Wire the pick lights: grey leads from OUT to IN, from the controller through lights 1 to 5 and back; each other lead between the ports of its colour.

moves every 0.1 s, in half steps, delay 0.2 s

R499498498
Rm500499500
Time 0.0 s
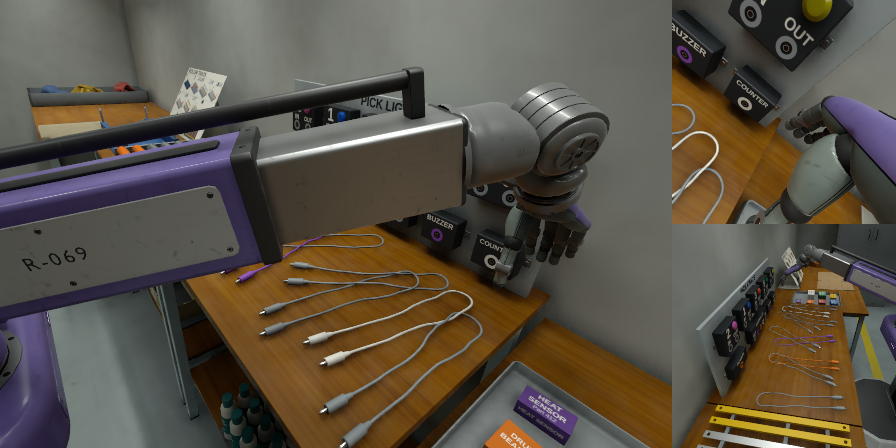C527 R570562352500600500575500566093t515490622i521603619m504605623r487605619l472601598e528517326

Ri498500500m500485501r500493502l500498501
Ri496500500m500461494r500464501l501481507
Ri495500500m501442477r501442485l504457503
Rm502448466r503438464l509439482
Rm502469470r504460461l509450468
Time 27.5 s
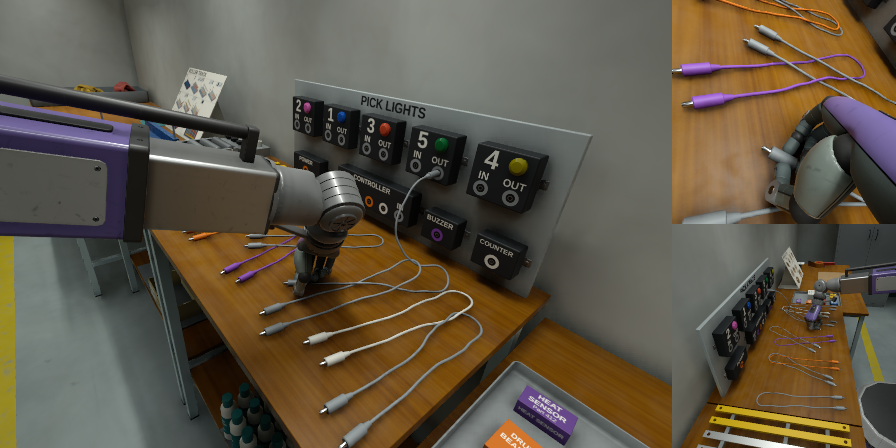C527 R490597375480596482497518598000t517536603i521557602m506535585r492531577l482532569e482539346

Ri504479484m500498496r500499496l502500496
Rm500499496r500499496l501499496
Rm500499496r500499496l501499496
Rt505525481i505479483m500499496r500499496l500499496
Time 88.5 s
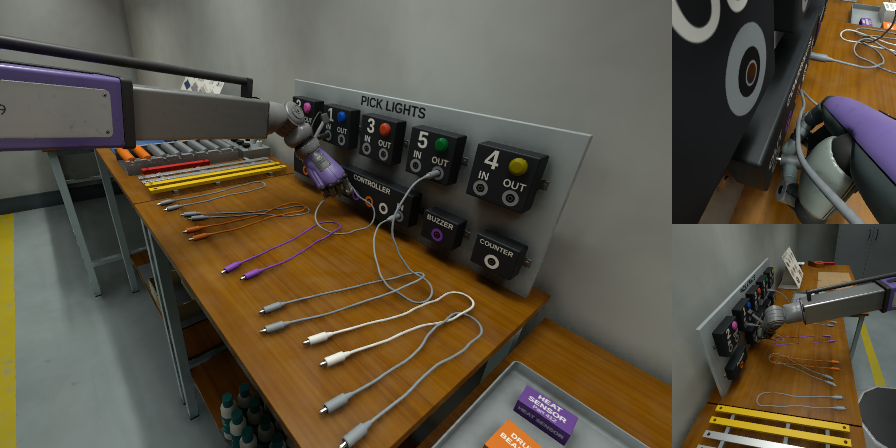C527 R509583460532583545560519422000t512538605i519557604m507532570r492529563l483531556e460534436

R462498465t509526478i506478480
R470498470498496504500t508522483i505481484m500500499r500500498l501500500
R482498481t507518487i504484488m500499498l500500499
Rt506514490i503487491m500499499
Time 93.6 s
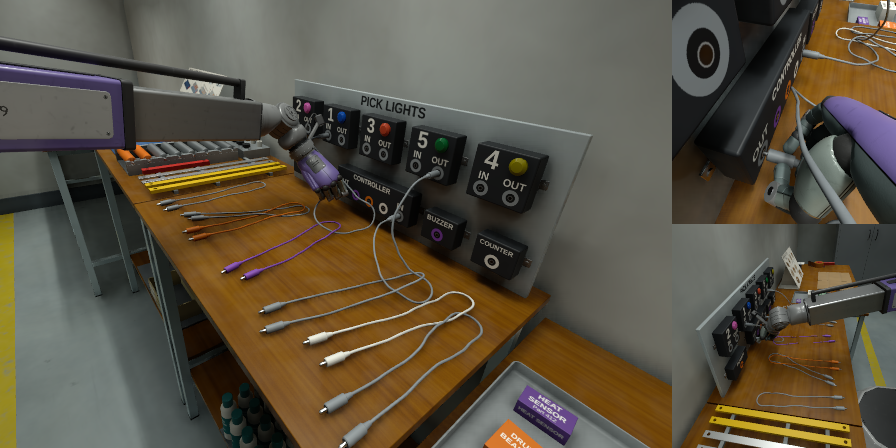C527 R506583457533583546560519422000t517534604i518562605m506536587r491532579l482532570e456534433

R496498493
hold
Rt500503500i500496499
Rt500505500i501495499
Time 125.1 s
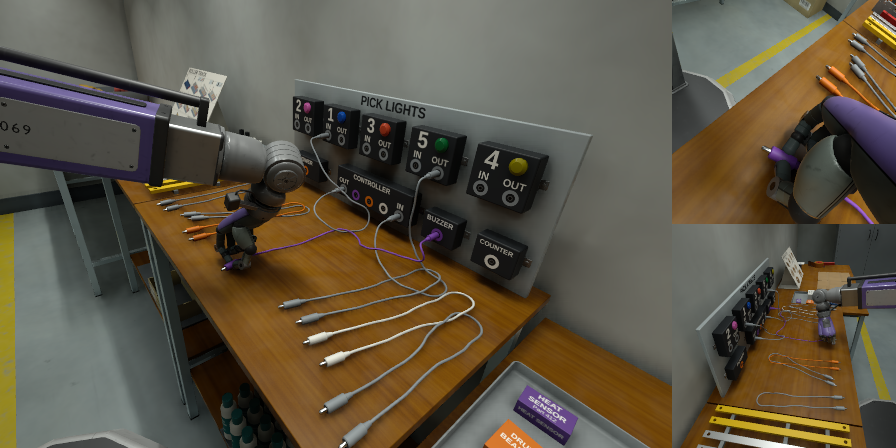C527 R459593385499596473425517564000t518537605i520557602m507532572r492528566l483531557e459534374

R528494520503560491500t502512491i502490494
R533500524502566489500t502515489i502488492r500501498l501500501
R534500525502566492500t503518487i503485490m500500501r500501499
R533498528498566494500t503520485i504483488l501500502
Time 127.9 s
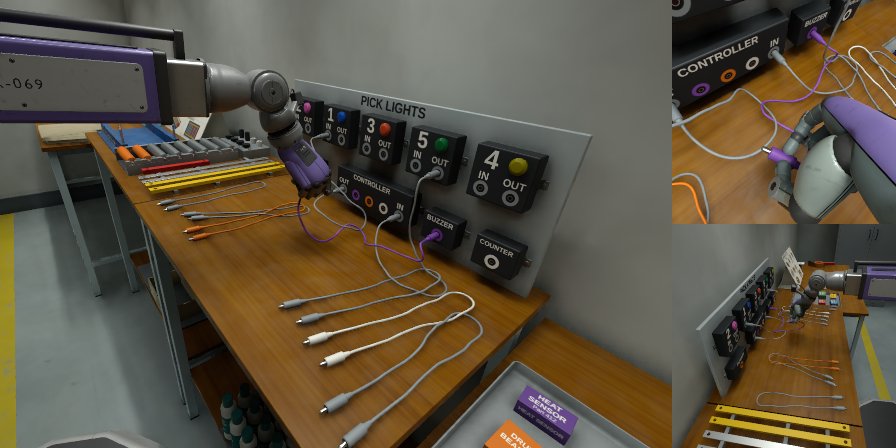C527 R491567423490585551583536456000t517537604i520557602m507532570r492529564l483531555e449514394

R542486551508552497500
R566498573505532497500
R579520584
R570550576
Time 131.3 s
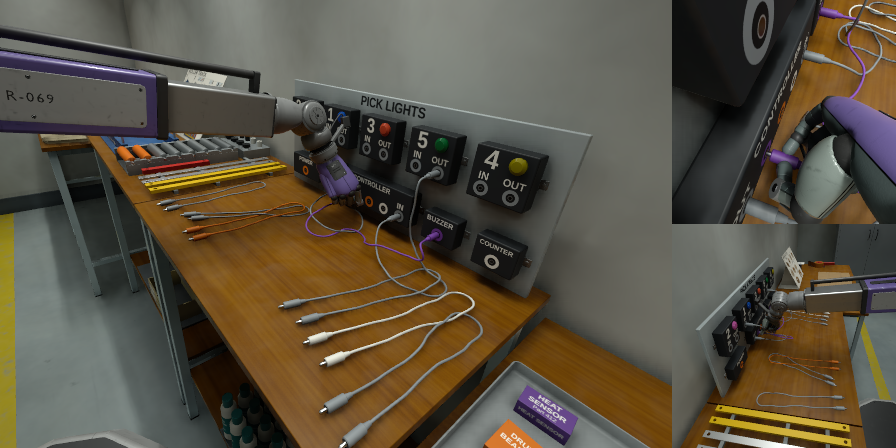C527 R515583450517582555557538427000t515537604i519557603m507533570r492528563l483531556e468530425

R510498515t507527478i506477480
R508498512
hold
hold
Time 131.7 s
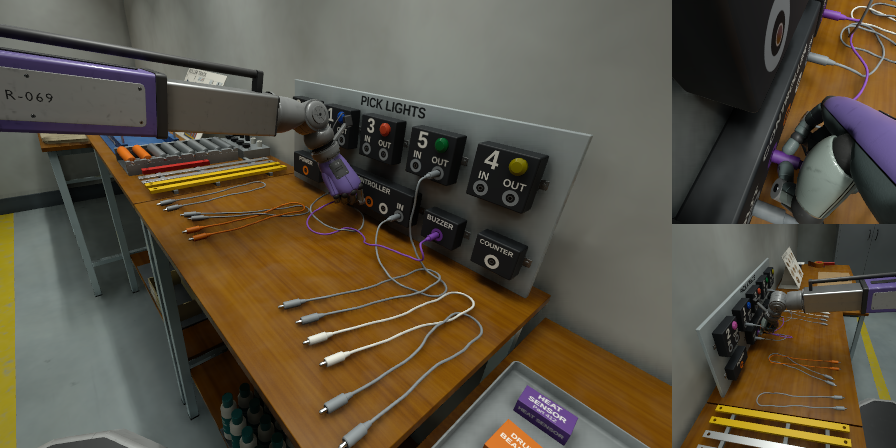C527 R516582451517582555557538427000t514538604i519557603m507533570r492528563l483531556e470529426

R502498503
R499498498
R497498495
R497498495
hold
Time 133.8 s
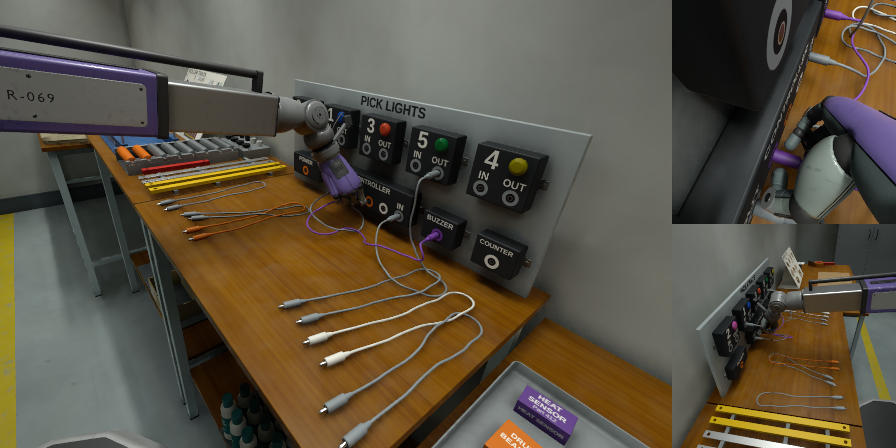C527 R516582451517581556558538428007t517529604i518567605m507534580r492529572l482531564e469529426

R487470473m499501502r500501503l500501504
R471452454m499501503
R455440441r500501502
R433434432500498500500m500500502l500501502
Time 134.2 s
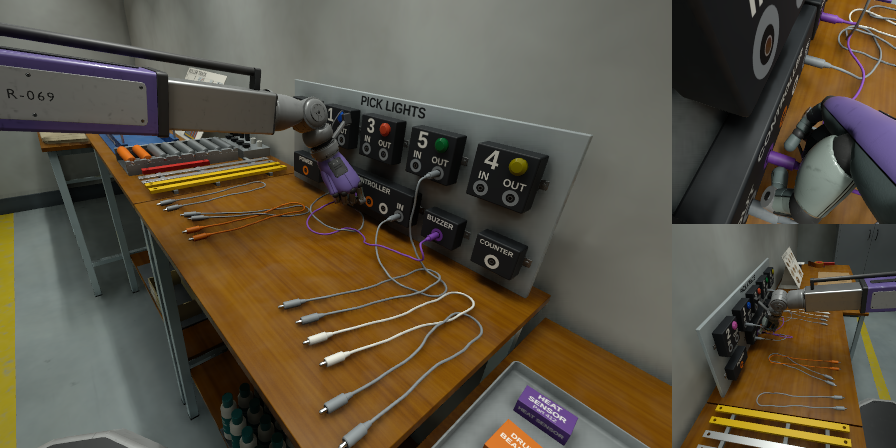C527 R514579448517582556558538428006t518530604i518566605m506536584r492530576l482531568e467525422

R416436426498492501500
R419454427493474504500m500500502
R435474428488454508500m500500501
R457492425484440508500
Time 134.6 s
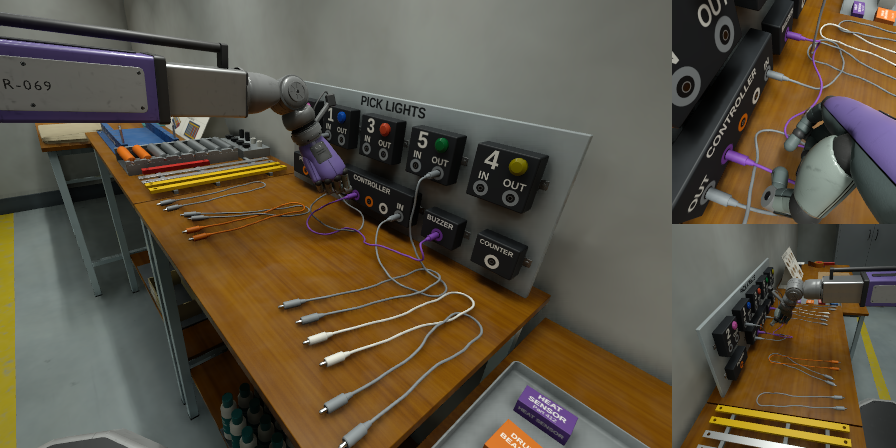C527 R501567435515582556560537429006t518530604i518566605m506536586r491531578l482532570e453515408

R472502420482436510500
R484508419481436508500
R492510421482436505500
R498512426482436502500
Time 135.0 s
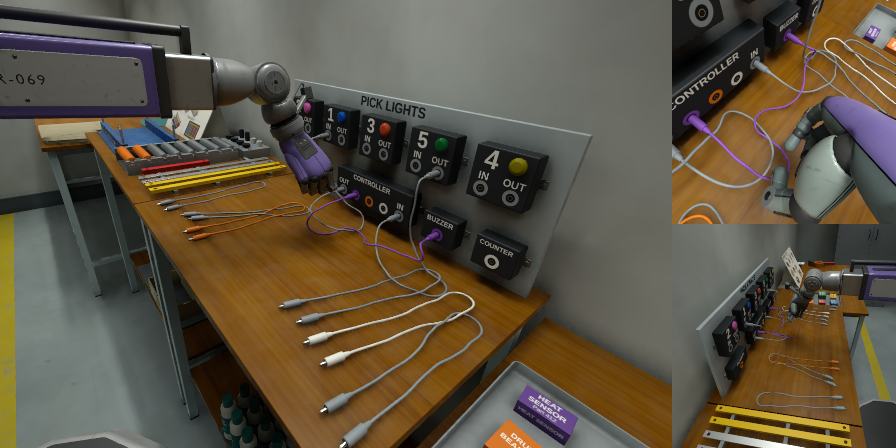C527 R492566420490587548581535453006t518530604i518566605m506536587r491531578l482532570e452513392

R505514429484434501500
R507514432484436498500
R509514434486436497500
R508514437485436496500
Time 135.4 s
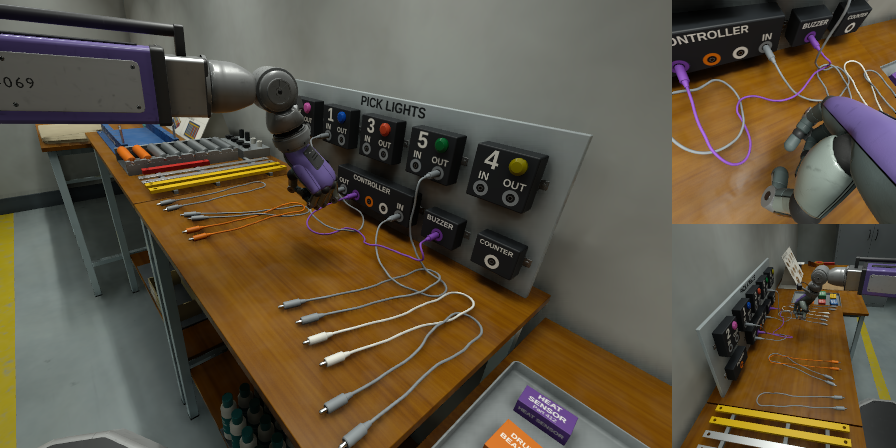C527 R492569406472591529594533487006t518530604i518566605m506536587r491531578l482532570e457514379

R509516438484434494500
R509516438486434493500
R509518438487434492500
R509520438486434490500
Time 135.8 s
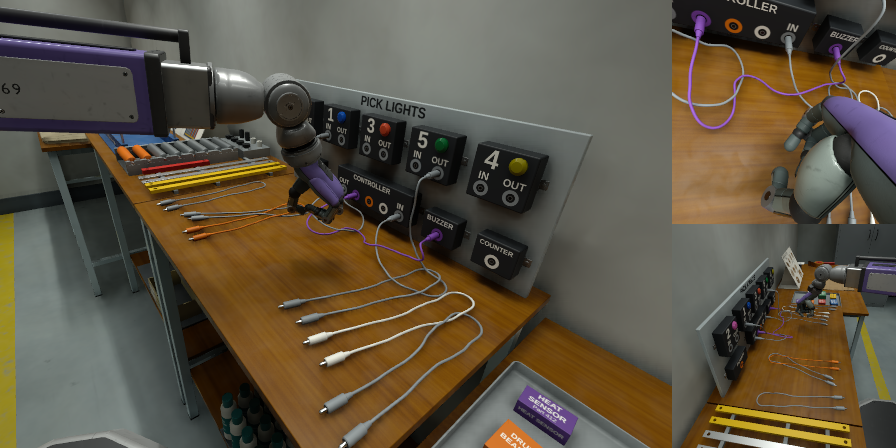C527 R493572393467594506592530525006t518530604i518566605m506536587r491531578l482532570e462516370

R508522437487434487500
R506522438488436486500
R506522438491436487500
R509524438493434486500
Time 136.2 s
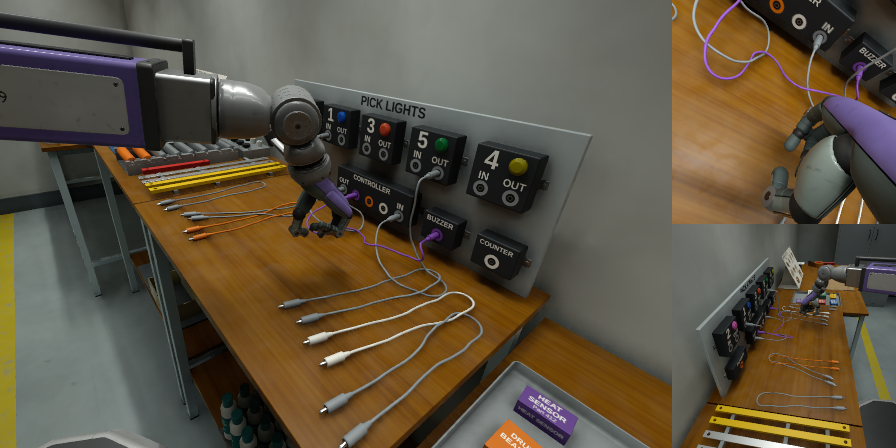C527 R495576380476596486576528559006t518530604i518566605m506536587r491531578l482532570e465519361

R510524440494434487500
R510522440497434488500
R511520442502434492500
R512518443505434497500
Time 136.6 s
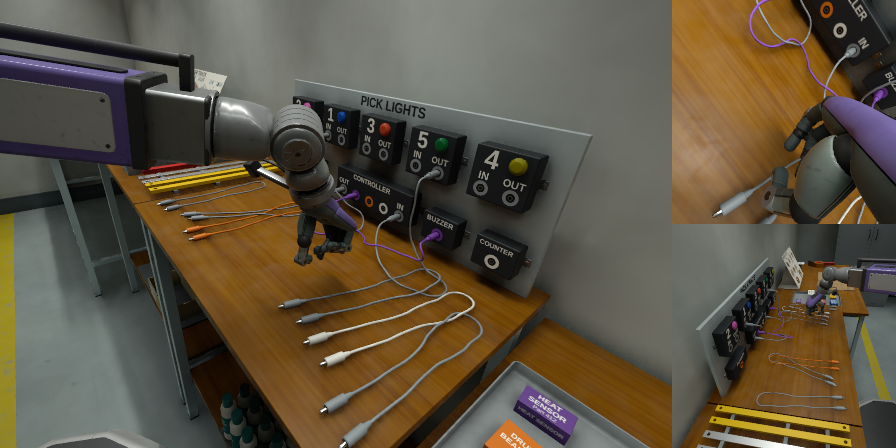C527 R498581368494597475546525585006t518530604i518566605m506536587r491531578l482532570e467523351

R515514447505432504500
R520506458505436514500
R524496467502442525500
R525490473501448533500
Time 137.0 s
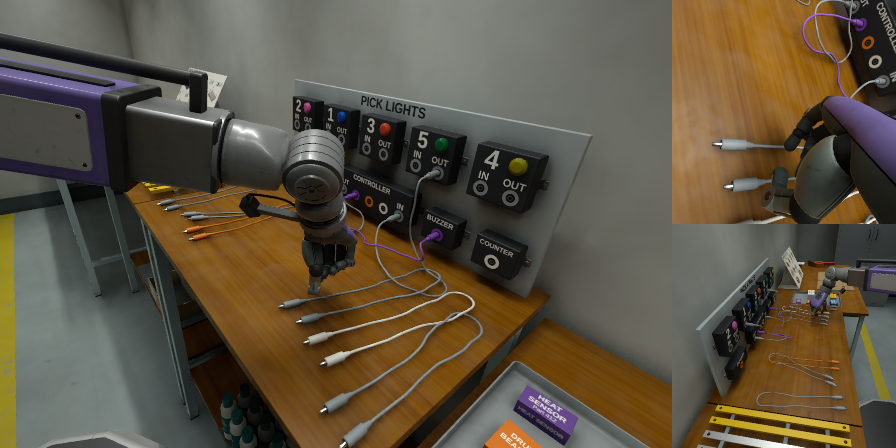C527 R501585358505597478505522597006t518530604i518566605m506536587r491531578l482532570e478526340

R522488475497452536500
R519490475496458529500
R515494473496466522500
R510500469496478512500
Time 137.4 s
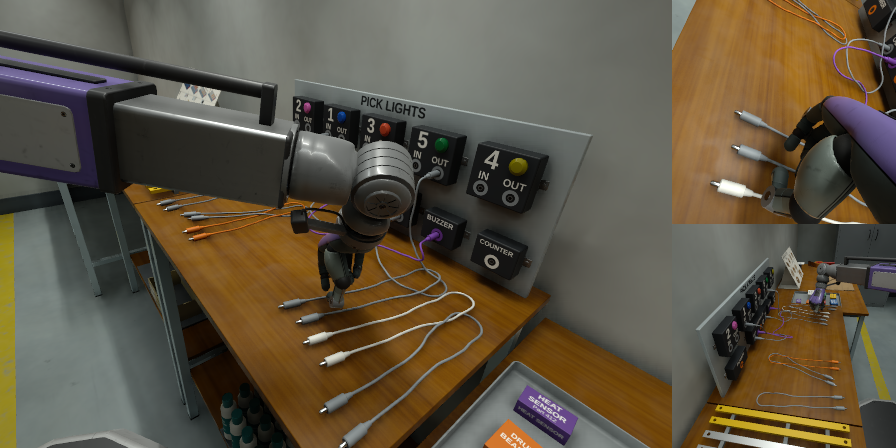C527 R505583352493597478468519593006t518530604i518566605m506536587r491531578l482532570e498527339

R506504467
R503504476
hold
hold
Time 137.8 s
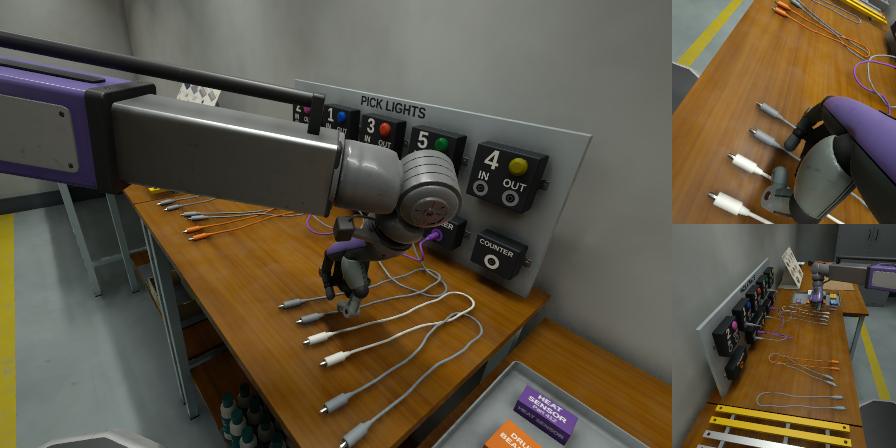C527 R507583346489596476454517587006t518530604i518566605m506536587r491531578l482532570e503528336

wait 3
R498498501
hold
R498500501
hold
hold
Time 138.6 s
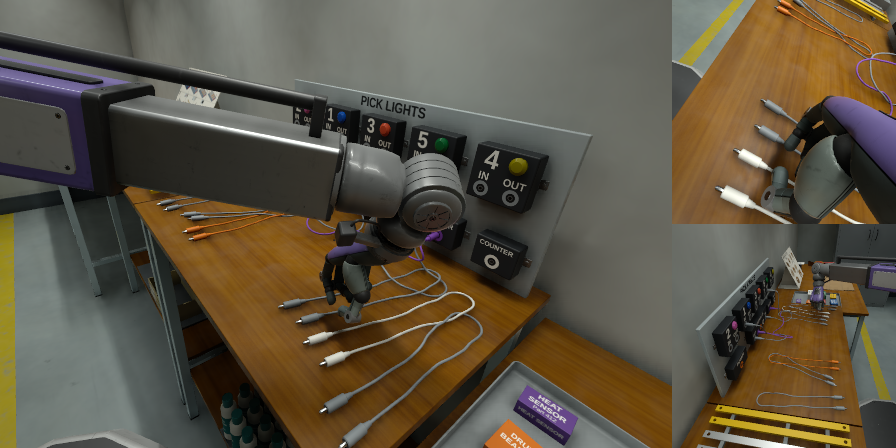C527 R507584346489596475455517587006t518530604i518566605m506536587r491531578l482532570e503528336

hold
R488510496t500502500i500498500
R477522494t500502499i500498499
R469534490500502500500t500507497i501493497m500499497r500499497l501499499
R471536489t500502500i500499500m500501500r500500499l500500501
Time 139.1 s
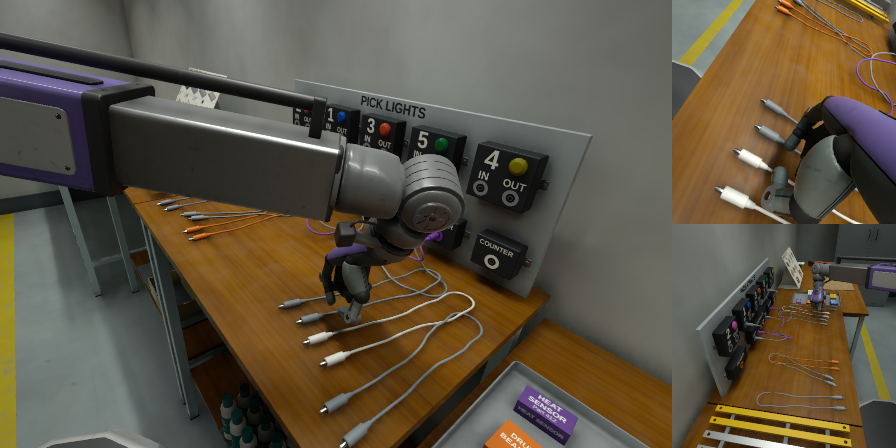C527 R506585346489596475455517587005t518530604i518565605m506536587r491531578l482532570e502530336

R478534493t500503498i501495498m500500499r500500498l501500500
R486530497t500498501i500502501m500501502r500501501l500501502
R494526499
R499524496m500500501
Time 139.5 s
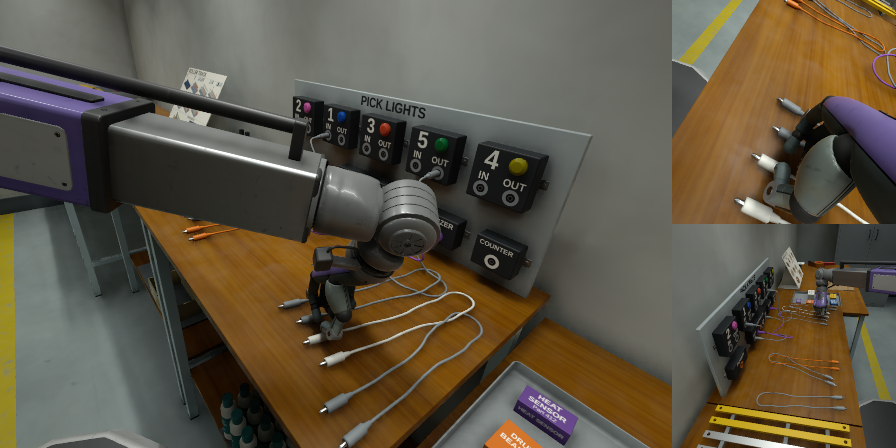C527 R501592344489596475456517588000t518534603i519561604m506536586r491531577l482532570e497536334

R503520493
R503516493
R501514494t500501500i500499500
Rt500505500i500496500
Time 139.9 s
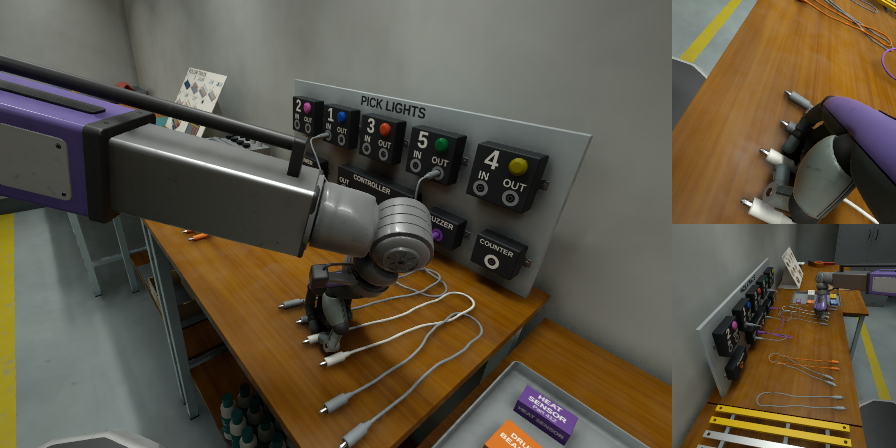C527 R501596343489596476456517588002t518533604i519562604m506536586r491532578l482533571e498539333

hold
Ri500496500
Rt500503498i501496498r500499499l501500499
Rt502514491i503487491m500500497r500499496l501499497
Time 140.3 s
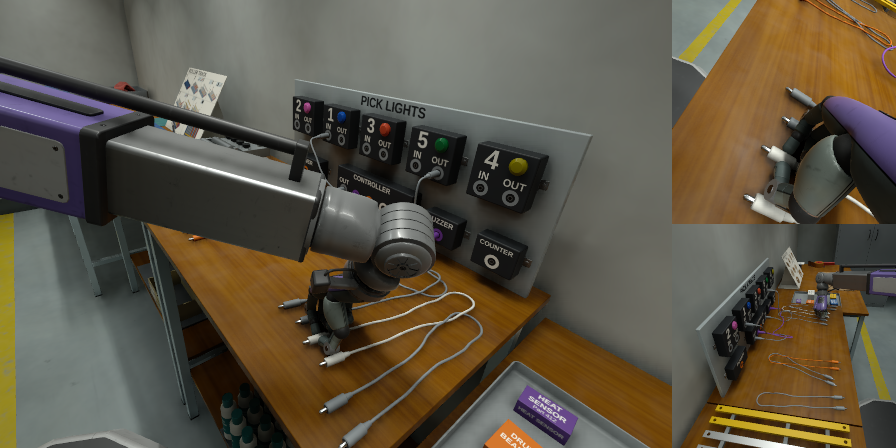C527 R502596343489597476456517588000t518536604i519559604m506535586r491532578l482533571e498539333

Rt503523483i505480484m500498496l501499496
Rt503525482i505479483m500498496r500499496l502499496
Rt503526481i505479484m500498496r500499496l502500496
Rt504527480m500499496r500499496l502500496
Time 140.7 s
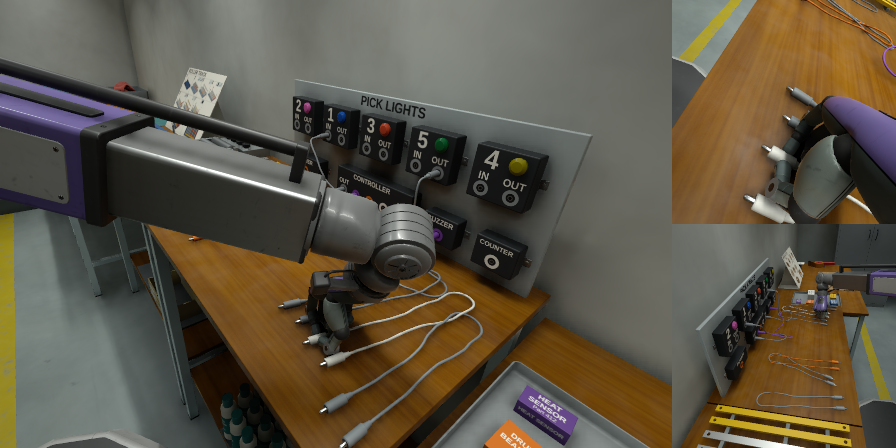C527 R501597343489596476456517588000t518536603i520556601m506534583r492531575l482532567e498539333

Rm500499496r500499496l501499496
Rm500499496r500499496l500499496
Rm500499496r500499496l500499496
Rt504526479m500499496r500499496
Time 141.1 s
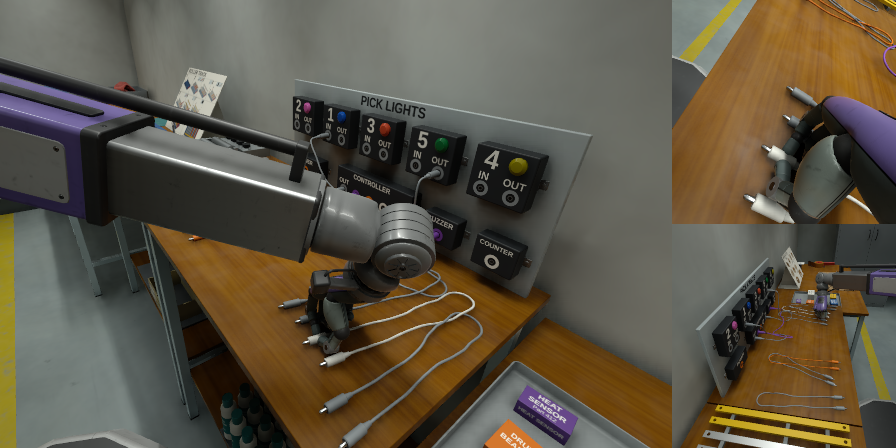C527 R502597343489596476456517588000t518537604i519556602m507533578r492530572l484531562e498539333

Rm500499496r500499496l501500497
Rm500500496r500500496
hold
Rm500500497r500500497
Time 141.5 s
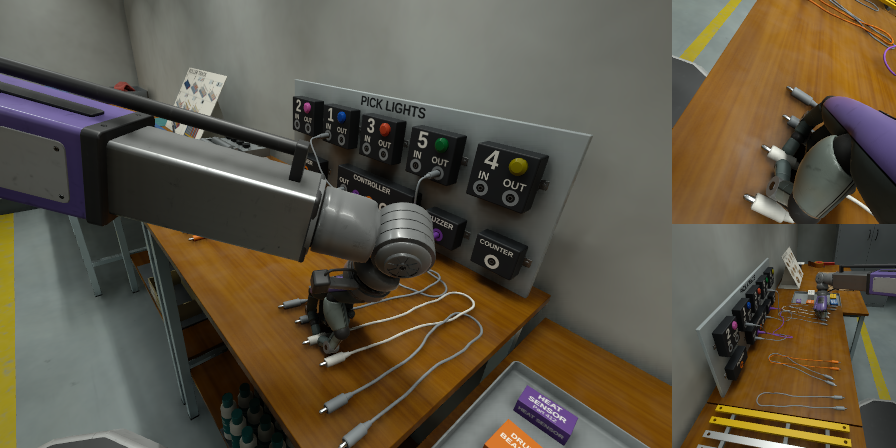C527 R502597343489596475456517588000t518537604i519556602m507532574r492528567l484530558e498539333

R498496501
R497480502
R497464509502510499500t504526478m500501499r500500497l500501500
R499454520506524494500
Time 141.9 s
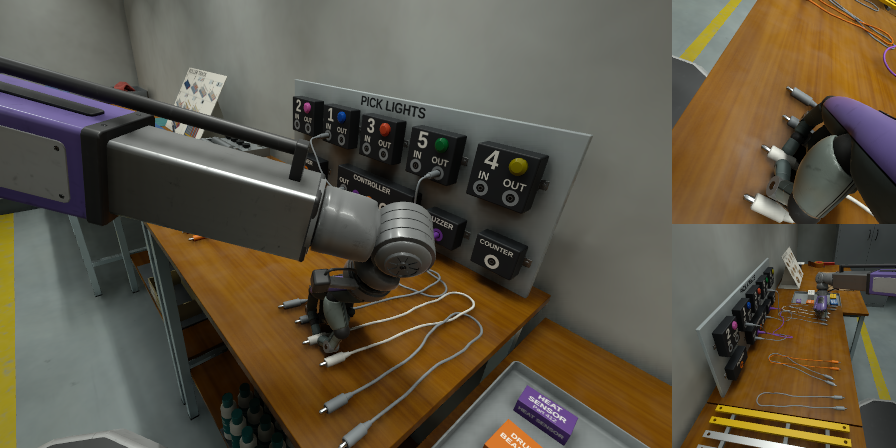C527 R501596343489596475455517588000t518538604i519557603m507532570r492528565l484530557e498538333

R502458535507540488500
R505464550508550483500
R505468562508558480500
R507470568505562479500
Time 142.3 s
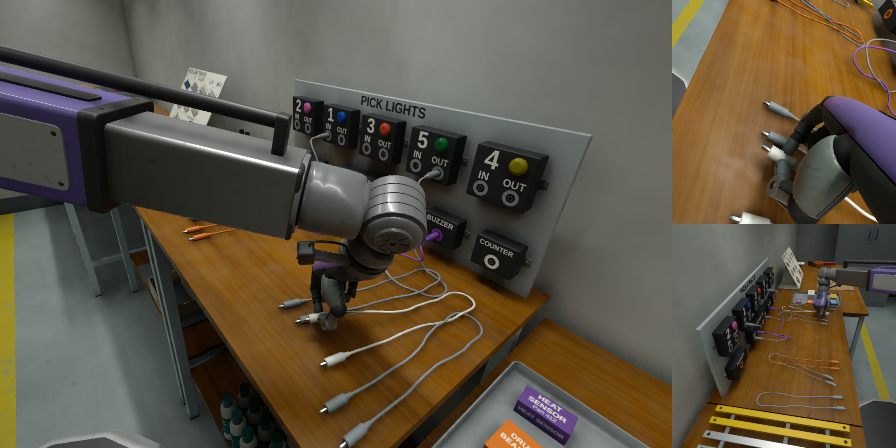C527 R502588349490598481477516596000t518538604i519557603m507533570r492528564l483531556e492531334

R505470569504564485500t503526477
R505466569503566491500
R505464569506566494500
R505462569505566497500
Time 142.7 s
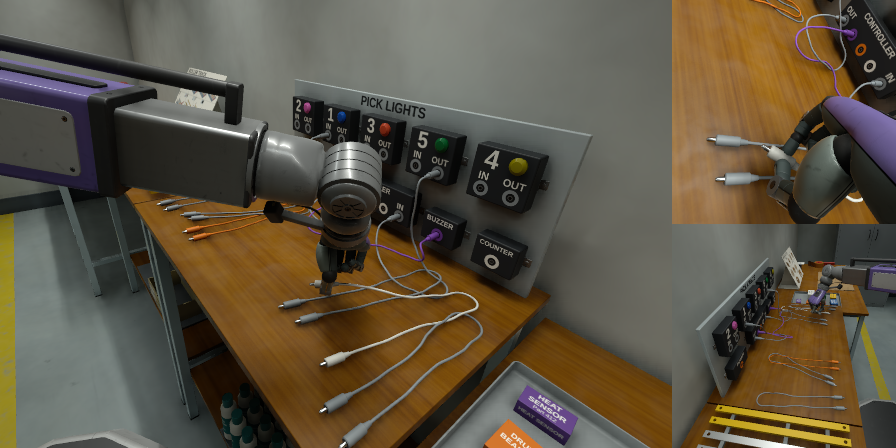C527 R503582362493599487520514597000t518538604i519557603m507533570r492528564l483531556e480525341

R505460569506564498500
R504458567507564500500
R504460567510564501500
R504462567511566502500t504525476
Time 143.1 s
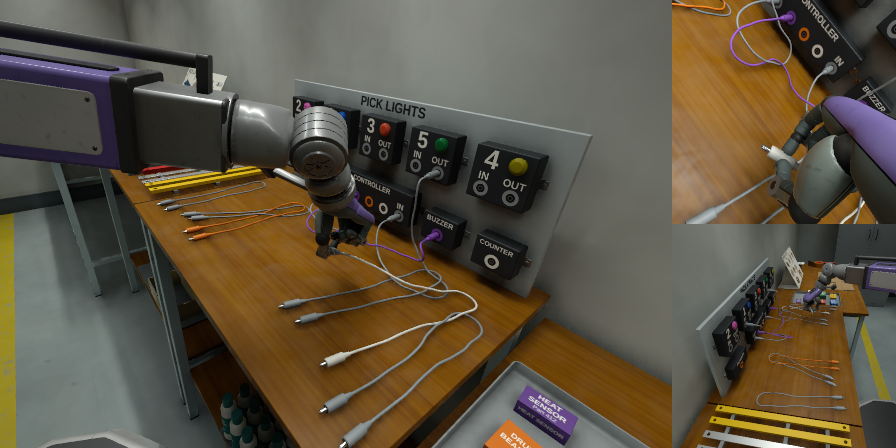C527 R504575376490599494559511580000t518538604i519557603m507533570r492528564l483531556e471520351

R505464564511566502500
R504466563512564499500
R501468562512564497500
R501472562514564495500
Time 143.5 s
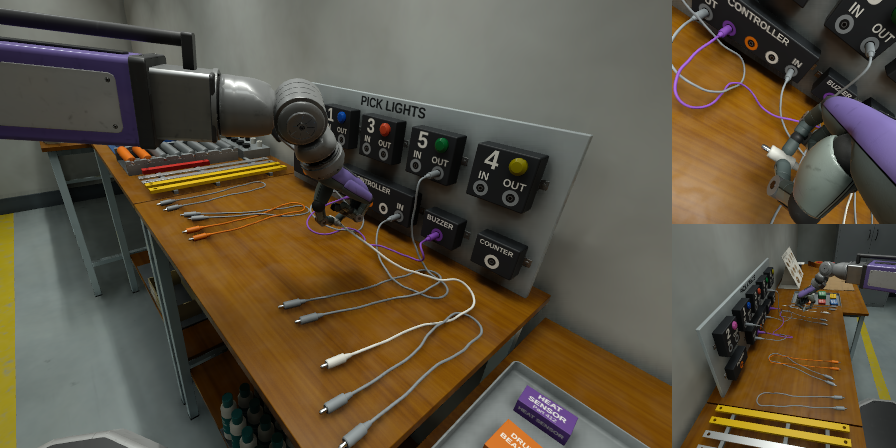C527 R505568389488599506587508548000t518538604i519557603m507533570r492528564l483531556e464515363

R501480559513566494500
R502488557514566493500
R500494553515566490500
R498500547514564488500
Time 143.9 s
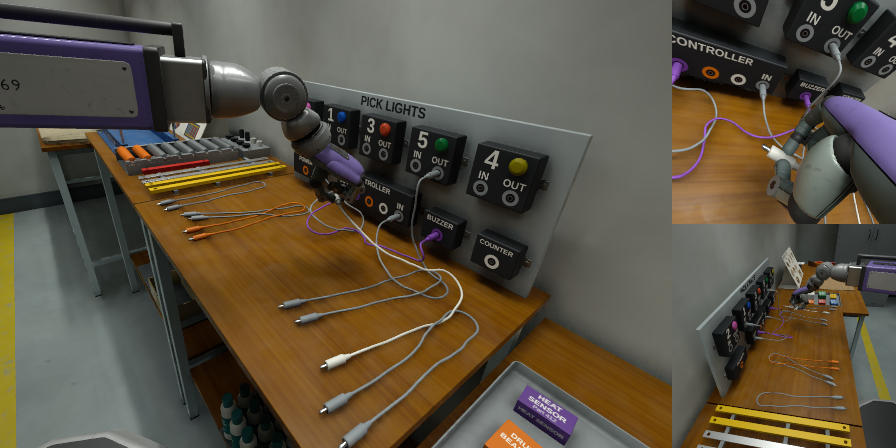C527 R506564401497598517600502507000t518538604i519557603m507533570r492528564l483531556e457513377

R497510538513564484500
R495520528515564480500
R491532516515562476500
R489540505514560471500
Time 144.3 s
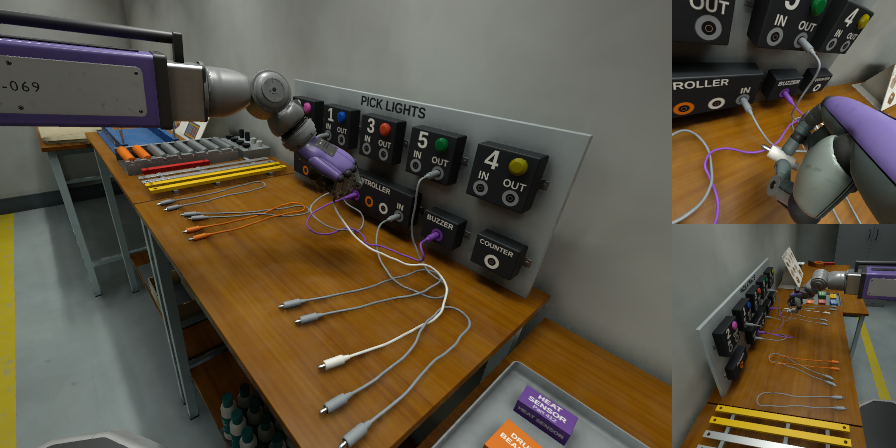C527 R506565409515596524594494466000t518538604i519557603m507533570r492528564l483531556e450518390

R494546499510558472500t504526475i505479484
R507548503507556471500
R532546522504544478500
R561540548501524487500
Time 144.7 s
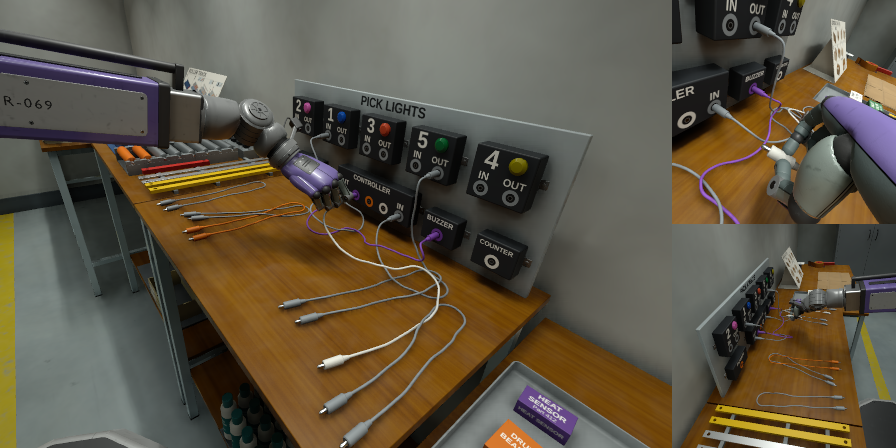C527 R506574410541589520571482432000t518538604i519557603m507533570r492528564l483531556e444531401

R577534561
R574528559500502500500
R557520546
R541514533
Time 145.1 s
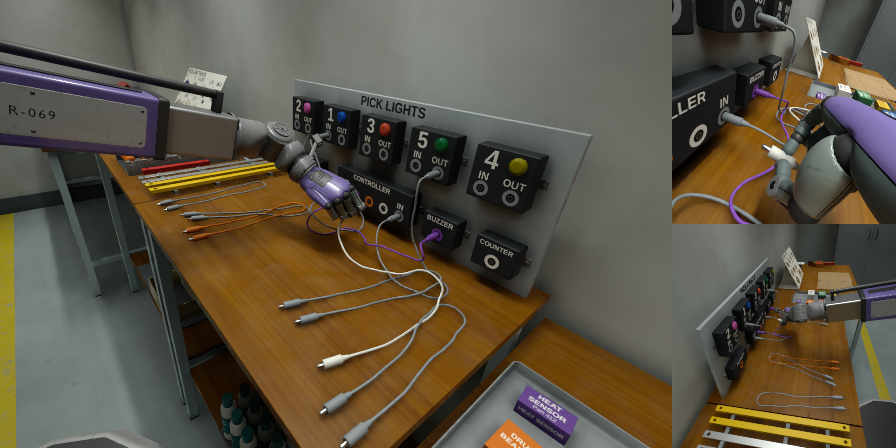C527 R519581420548586515562479425000t518538604i519557603m507533570r492528564l483531556e456539415

R526508521
hold
R503498501
hold
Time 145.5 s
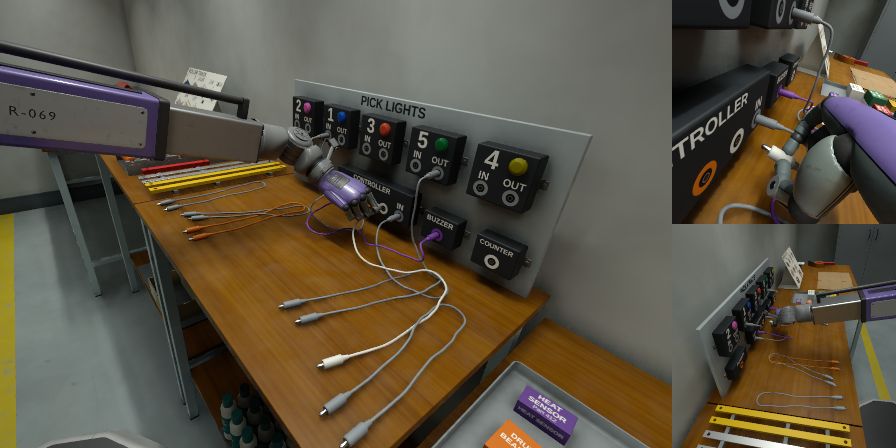C527 R525583425548586515562479425000t518538604i519557603m507533570r492528564l483531556e462542420

hold
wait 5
R508504504499500503500
R516508509
R516508509499498503500
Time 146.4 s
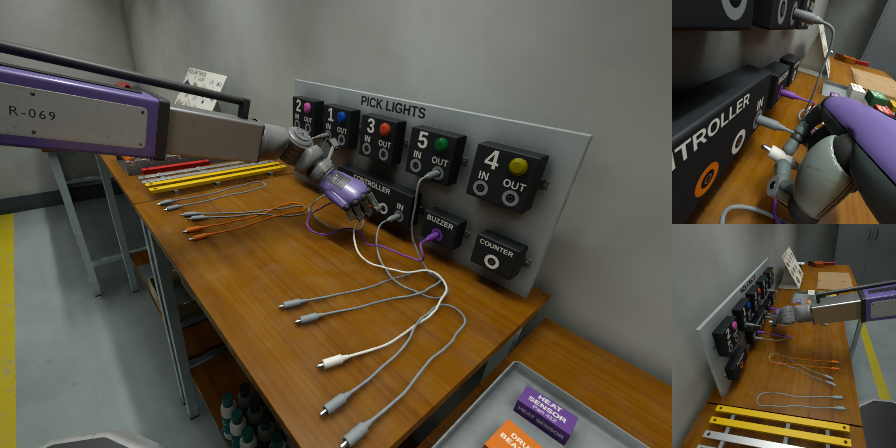C527 R525583425548587516563479425000t518538604i519557603m507533570r492528564l483531556e463542420

hold
hold
hold
R503498501t504526474i505479485
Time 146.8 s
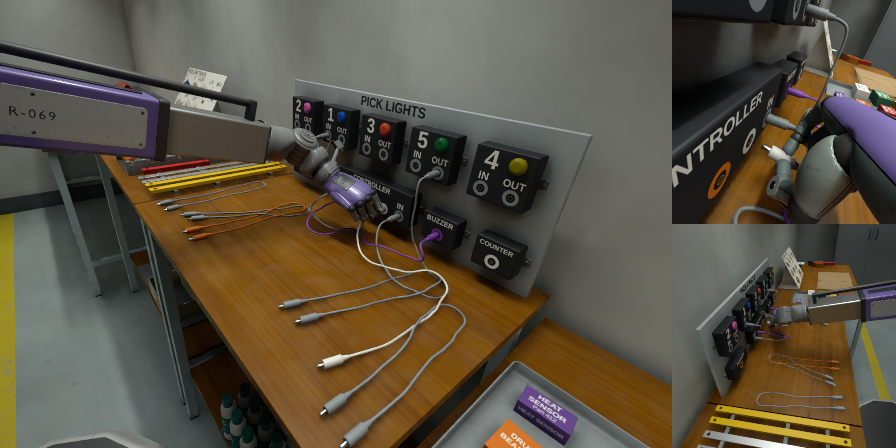C527 R527585427546587516564480426000t518538604i519557603m507533570r492528564l483531556e465542421

R506498506
R509498506
R509498506
R509498506
R509498506
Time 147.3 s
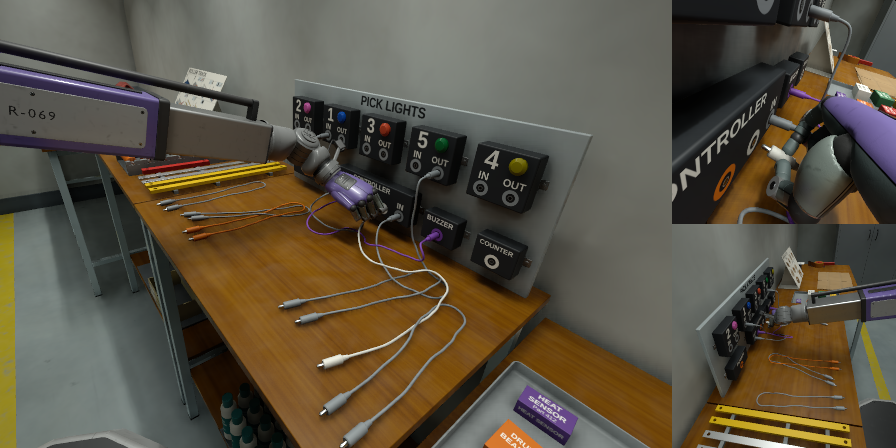C527 R528585428546587516564480426000t518537604i519557603m507533570r492528564l483531556e467542423

R508498504
R505498504
hold
R503498501
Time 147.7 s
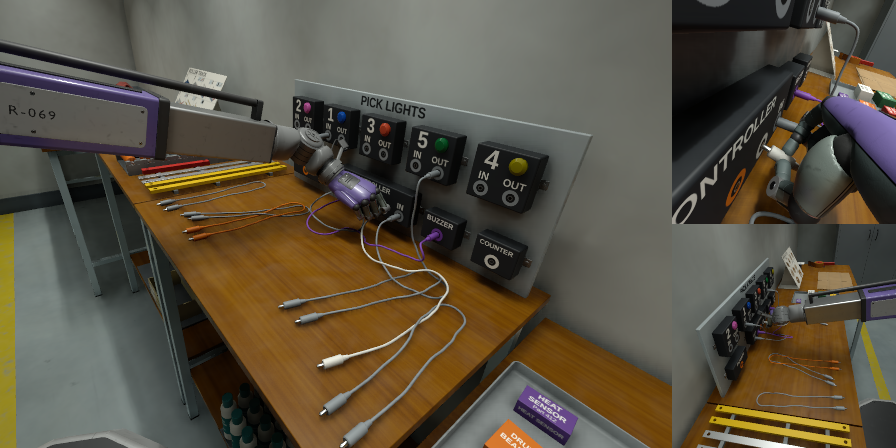C527 R530585429546587516564480425000t518538604i519557603m507533570r492528564l483531556e468542424

R503498501
hold
hold
hold
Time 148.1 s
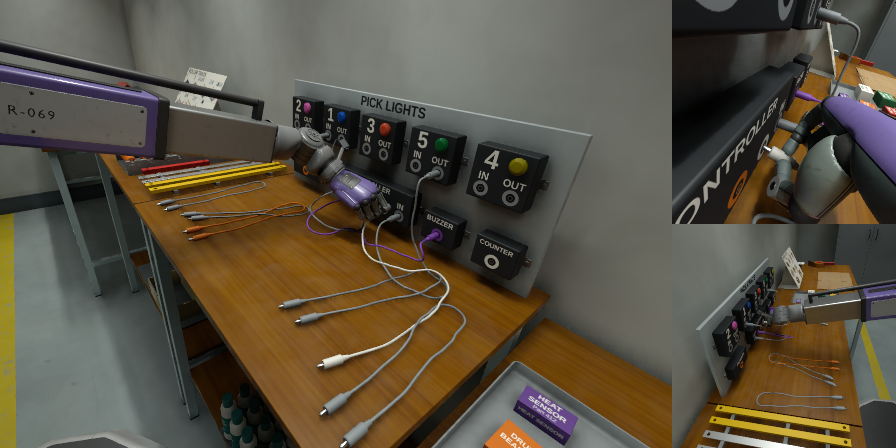C527 R530584429546587516563480425000t518537604i519557604m507533570r492528564l483531556e468542424

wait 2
R502492503
R503488505
R506488508
R507490510
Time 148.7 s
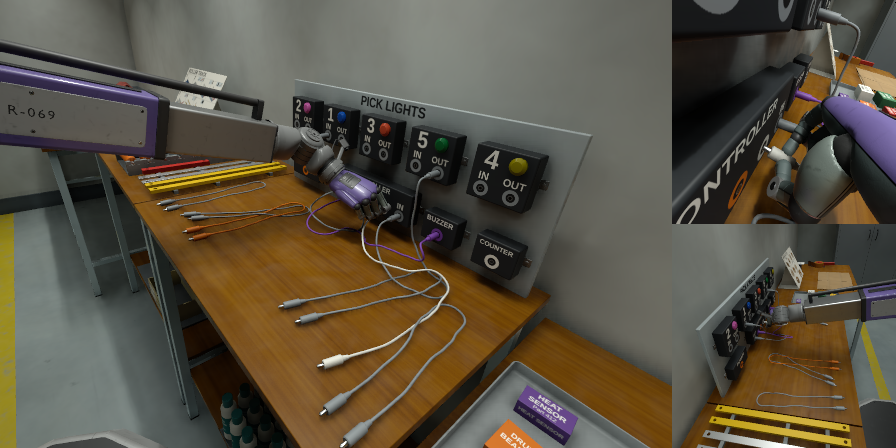C527 R530584429546587516563480425000t517537604i519557604m507533570r492528564l483531556e468542424

R511494512
R512498514
R512502514
R508502512
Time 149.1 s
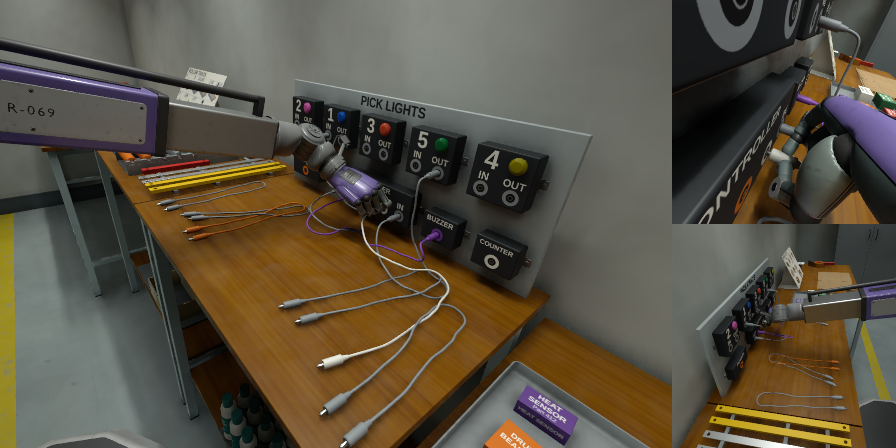C527 R531582431547587516563480425000t516538604i519558604m507533570r492528564l483531556e469541426

R508502512500500500500
hold
Rt506525480i506477479
hold
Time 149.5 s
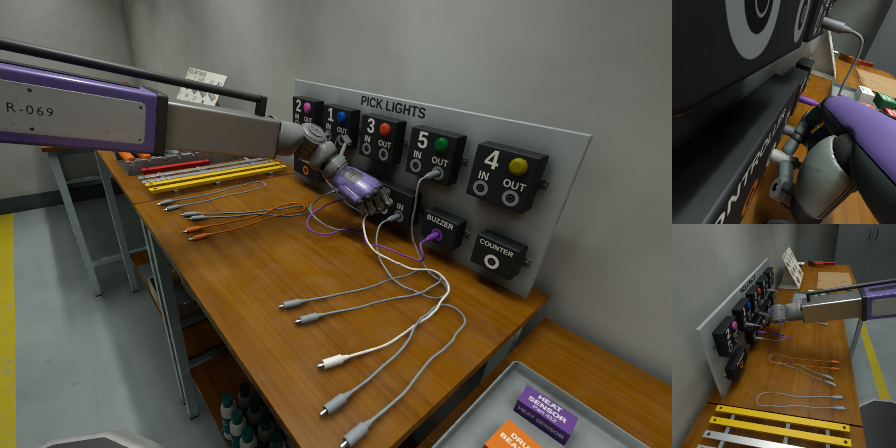C527 R532582431547587515563480425000t515538603i519558604m507533570r492528564l483531556e470541427

hold
R504500502
R499498498
R497498495
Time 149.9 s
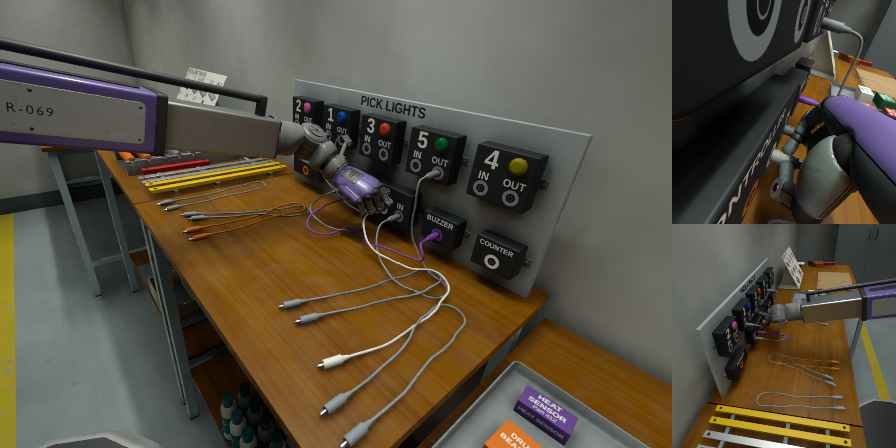C527 R532582431547587516563480425000t515538604i519558604m507533570r492528564l483531556e470541426

R497498495
hold
hold
hold
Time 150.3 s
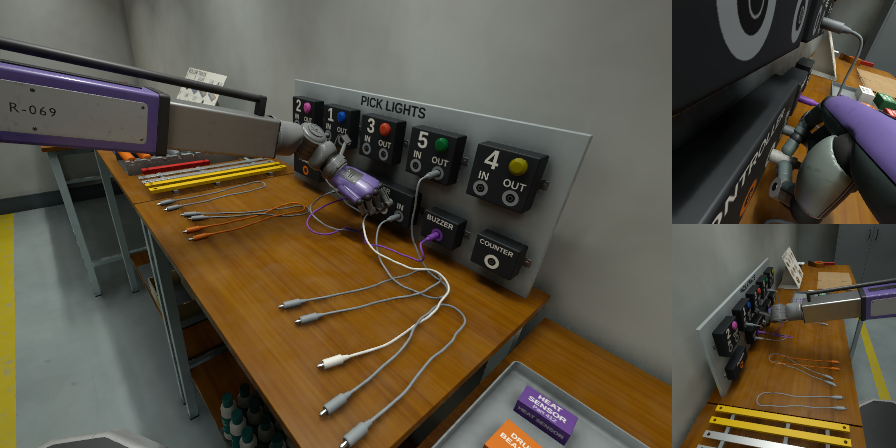C527 R531582431546587516563480425000t516538605i519557604m507533570r492528564l483531556e469541426

Rt505525477
hold
R498496497
hold
hold
